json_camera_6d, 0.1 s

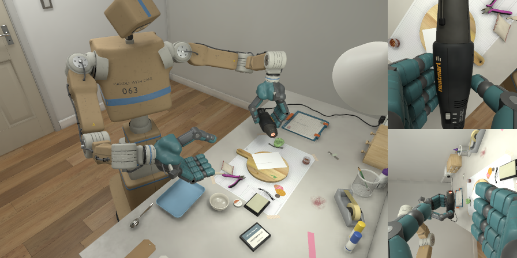R 41 78 848, 92 0 39, -18 88 44, 75, tips 0 -52 180, 43 49 184, 14 49 184, -14 49 184, -43 49 184. L 334 -47 1168, 0 89 45, -100 -1 1, 57, tips 0 44 180, 43 -39 184, 14 -39 184, -14 -39 184, -43 -39 184. Camera 1605, 0 -81 -59
{"right": {"position": [0.041, 0.078, 0.848], "rotation": [0.346, 0.476, -0.808, -0.185, 0.879, 0.439], "gripper": 0.075, "thumb": [0.000, -0.052, 0.180], "index": [0.043, 0.049, 0.184], "middle": [0.014, 0.049, 0.184], "ring": [-0.014, 0.049, 0.184], "little": [-0.043, 0.049, 0.184]}, "left": {"position": [0.334, -0.047, 1.168], "rotation": [-0.012, 0.451, -0.892, -1.000, -0.009, 0.009], "gripper": 0.057, "thumb": [0.000, 0.044, 0.180], "index": [0.043, -0.039, 0.184], "middle": [0.014, -0.039, 0.184], "ring": [-0.014, -0.039, 0.184], "little": [-0.043, -0.039, 0.184]}}

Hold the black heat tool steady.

{"right": {"position": [0.041, 0.078, 0.848], "rotation": [0.346, 0.476, -0.808, -0.186, 0.879, 0.439], "gripper": 0.076, "thumb": [0.000, -0.052, 0.180], "index": [0.043, 0.050, 0.184], "middle": [0.014, 0.050, 0.184], "ring": [-0.014, 0.050, 0.184], "little": [-0.043, 0.050, 0.184]}, "left": {"position": [0.322, -0.050, 1.126], "rotation": [0.079, 0.388, -0.918, -0.997, 0.014, -0.080], "gripper": 0.042, "thumb": [0.000, 0.017, 0.173], "index": [0.043, -0.025, 0.181], "middle": [0.014, -0.025, 0.181], "ring": [-0.014, -0.025, 0.181], "little": [-0.043, -0.025, 0.181]}}
